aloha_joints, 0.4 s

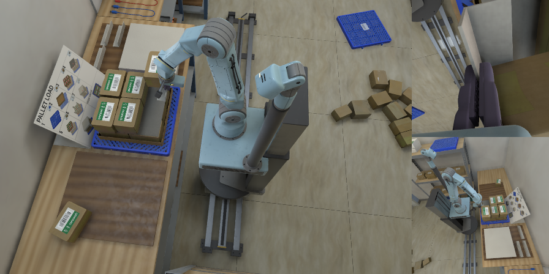R joints -5 7 -24 140 0 33 57, 364 -87 243, 10 -1 -99, 99 0 10, 2. Torso joints 591. Base. Camera 109 619 1391, 4 -39 -92, -99 -12 0
[-0.093, 0.123, -0.411, 2.437, 0.000, 0.571, 0.987, 0.03, 0.591, 0.000, 0.000, 0.000]

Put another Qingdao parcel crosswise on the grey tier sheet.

[0.143, 0.243, -0.387, 2.441, 0.219, 0.449, 0.639, 0.00, 0.591, 0.000, 0.000, 0.000]
